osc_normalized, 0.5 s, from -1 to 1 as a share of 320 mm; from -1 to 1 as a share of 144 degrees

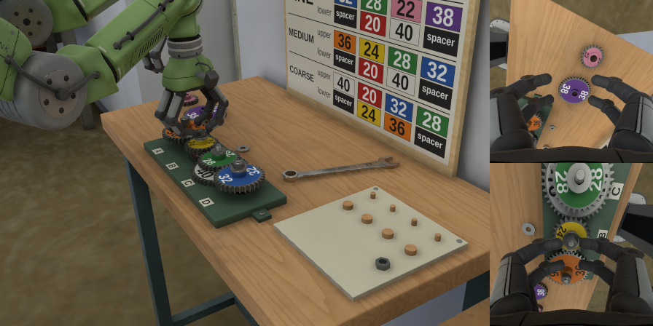R 414 -18 62, 0 0 -100, -99 -15 0, 21, tips 19 -19 131, 18 19 131, -18 18 131, -18 -18 130. L 479 240 105, 0 0 -100, 93 36 0, 55, tips 18 35 135, 18 -36 135, -18 -35 135, -18 35 135. Base. Camera 92 -864 466, 39 79 -47, 88 -47 -7

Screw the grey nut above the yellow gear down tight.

[-0.040, -0.040, -0.003, -0.001, 0.001, 0.443, 0.66, 0.000, 0.000, 0.000, 0.000, 0.000, 0.000, 0.000, 0.000, 0.000, 0.000, 0.000, 0.000, 0.000, 0.000, 0.000, 0.000, 0.000, 0.000, 0.13, 0.000, 0.000, 0.000, 0.000, 0.000, 0.000, 0.000, 0.000, 0.000, 0.000, 0.000, 0.000, 0.000, 0.000, 0.000]
